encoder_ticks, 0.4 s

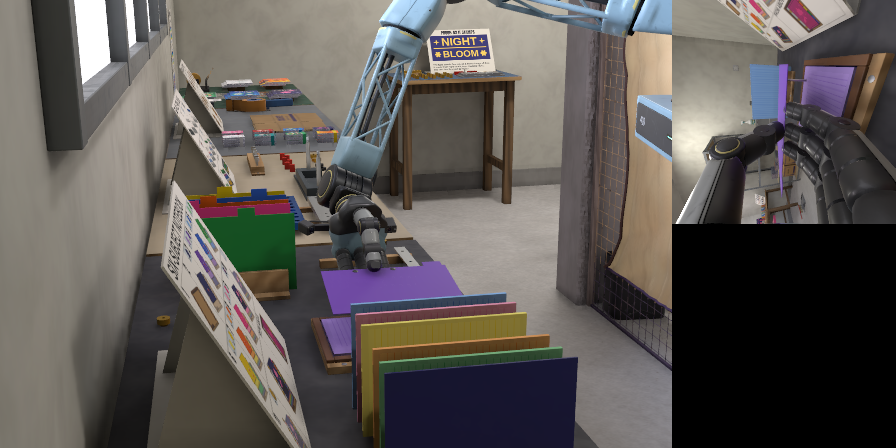R joints 17 69 22 96 55 66 25, 651 264 100, -25 94 -23, 6 -22 -97, 0, tips 0 -10 175, 30 8 178, 0 8 177, -30 9 178. Torso joints 588. Camera 561 1594 526, 11 -96 -26, -99 -10 -2
2238,2838,2302,3136,2678,2800,2337,0,0,-10,175,30,8,178,0,8,177,-30,9,178,588

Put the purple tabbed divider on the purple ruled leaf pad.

2229,2845,2294,3124,2670,2795,2345,0,0,9,165,30,-3,173,0,-1,173,-30,-2,173,588
